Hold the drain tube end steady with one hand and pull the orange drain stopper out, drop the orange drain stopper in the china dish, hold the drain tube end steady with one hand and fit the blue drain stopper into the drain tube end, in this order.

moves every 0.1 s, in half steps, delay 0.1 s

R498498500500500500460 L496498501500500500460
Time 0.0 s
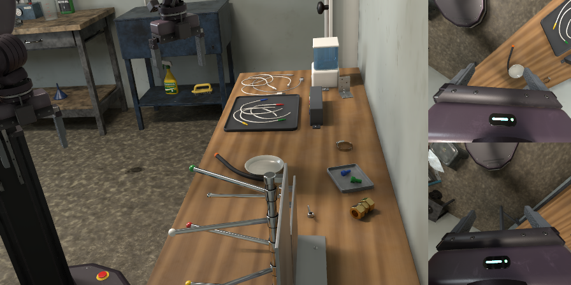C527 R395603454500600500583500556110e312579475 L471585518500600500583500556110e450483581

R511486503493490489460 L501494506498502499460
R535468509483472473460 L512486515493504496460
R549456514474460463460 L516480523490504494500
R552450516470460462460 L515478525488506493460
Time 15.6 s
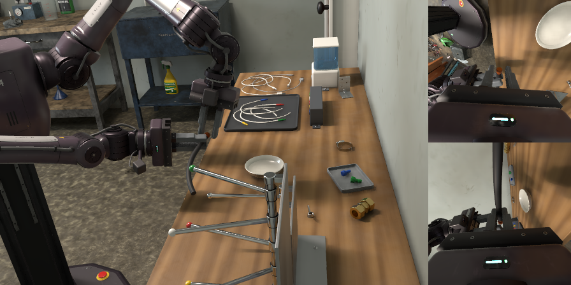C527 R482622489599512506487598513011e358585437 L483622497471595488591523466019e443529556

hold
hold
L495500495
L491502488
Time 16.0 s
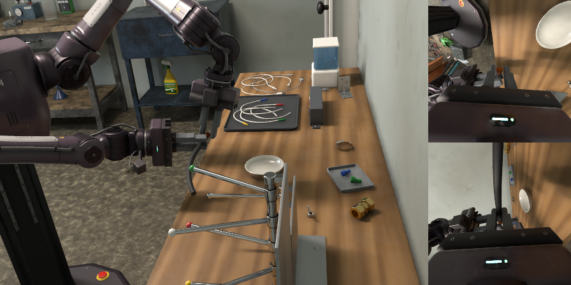C527 R482622489599512506487598513011e358585437 L483622496471595488591523466019e443529556

hold
L495498497
hold
L498498500
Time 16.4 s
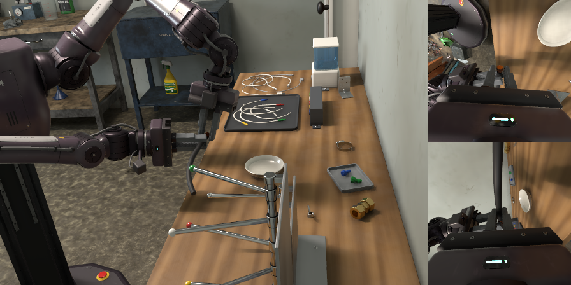C527 R482622489599512506487598513011e358585437 L482622495471595488591523466019e444529555

L498498500500500500481
hold
hold
hold
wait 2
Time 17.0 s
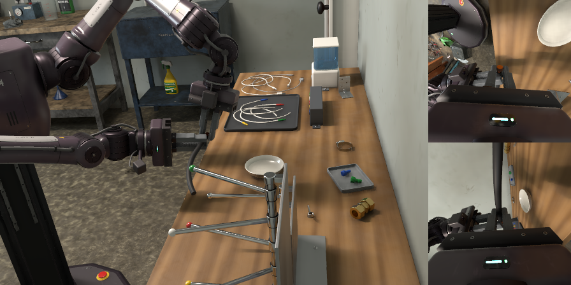C527 R483622489599512505487598513011e358585437 L482622495471595488591524466013e444529555

hold
R495498497 L499498504
R496498493500502500500 L502498510502500500500
R495498489 L503498514
R494498485498504500500 L506498517
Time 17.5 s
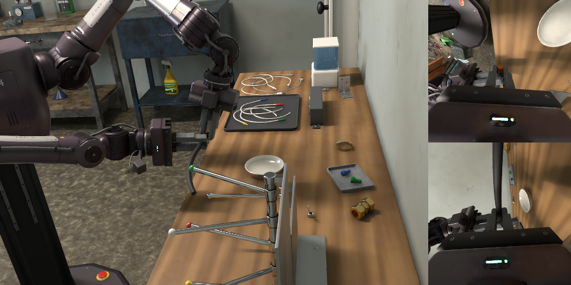C527 R483622489599512505487598513011e358585437 L482622495471595488591524466013e444529555

R495498489 L503498514501500498500
L501498510
L499498511
L501496510
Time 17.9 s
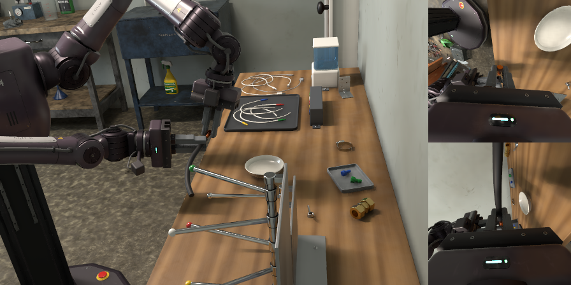C527 R482622486599513504487598513011e358585436 L484622498472595489591523467013e443529555

L501496510
L501498512
L501498512
L501496510
